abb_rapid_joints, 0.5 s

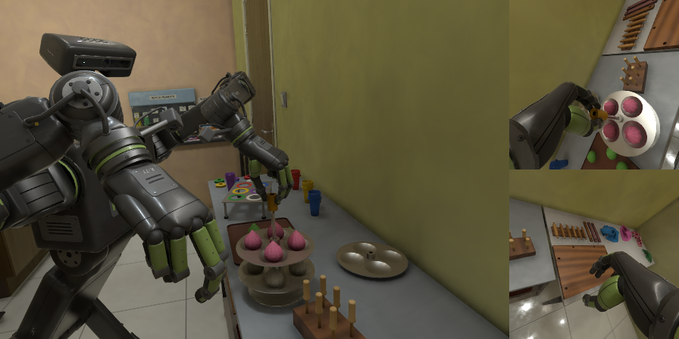R joints 113 78 -84 121 76 -94 59, 421 -363 271, 0 1 -100, 94 -34 0, 43, tips 15 17 125, 24 76 125, 6 76 125, -10 40 66, -22 39 59. L joints 121 18 -100 109 80 -81 79, 453 2 239, 2 14 -99, -99 17 0, 15, tips 16 -31 125, 24 -62 125, 6 -60 126, -10 -43 56, -22 -42 51. Torso joints 409. Base. Camera 582 -655 479, -23 94 -25, 97 23 -7
T_ROB_R: MoveAbsJ [113.1,77.9,-83.8,120.8,76.4,-94.3,59.4], vmax, fine, tool0;
T_ROB_R: g_MoveTo 43.4;
T_ROB_R: Set_thumb [14.6,17.3,124.6];
T_ROB_R: Set_index [23.8,75.8,125.0];
T_ROB_R: Set_middle [6.2,75.7,125.3];
T_ROB_R: Set_ring [-9.5,40.2,65.9];
T_ROB_R: Set_little [-21.5,39.1,59.5];
T_ROB_L: MoveAbsJ [120.8,18.0,-100.4,108.6,79.7,-80.6,79.5], vmax, fine, tool0;
T_ROB_L: g_MoveTo 15.1;
T_ROB_L: Set_thumb [15.7,-31.2,124.5];
T_ROB_L: Set_index [24.1,-62.5,125.2];
T_ROB_L: Set_middle [5.7,-60.1,125.7];
T_ROB_L: Set_ring [-10.2,-42.7,55.9];
T_ROB_L: Set_little [-22.0,-41.9,51.1];
Set_torso [408.7];
Set_base [0.0,0.0,0.0];

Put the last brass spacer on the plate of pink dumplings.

T_ROB_R: g_MoveTo 43.6;
T_ROB_R: Set_thumb [14.7,18.0,124.7];
T_ROB_R: Set_index [23.8,75.9,125.0];
T_ROB_R: Set_middle [6.1,75.2,125.2];
T_ROB_R: Set_little [-21.2,39.2,58.9];
T_ROB_L: MoveAbsJ [119.9,17.9,-101.1,109.3,78.4,-80.2,80.4], vmax, fine, tool0;
T_ROB_L: g_MoveTo 0.5;
T_ROB_L: Set_thumb [16.6,-41.7,121.9];
T_ROB_L: Set_index [22.9,-57.2,123.2];
T_ROB_L: Set_middle [5.6,-55.4,123.9];
T_ROB_L: Set_ring [-10.6,-42.2,55.7];
T_ROB_L: Set_little [-21.6,-41.9,50.9];
Set_base [-0.1,0.1,0.0];
